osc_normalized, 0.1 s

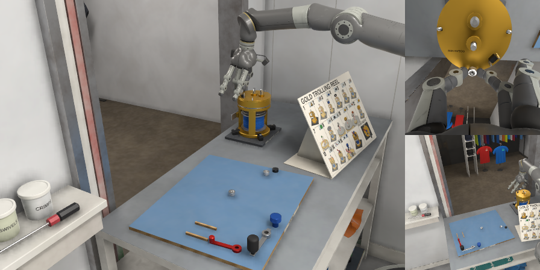R 870 -90 1006, 15 -2 -99, 0 100 -2, 17, tips 0 -21 176, 30 106 172, 0 19 178, -30 113 167. Base. Camera 98 1320 1522, 52 -75 -41, -83 -56 -4

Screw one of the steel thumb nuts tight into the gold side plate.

[0.002, -0.001, 0.000, 0.046, -0.004, -0.296, 0.98, 0.000, 0.000, 0.000, 0.000, 0.000, 0.000, 0.000, -0.006, -0.001, 0.000, -0.012, 0.008, 0.000, 0.000, 0.000]
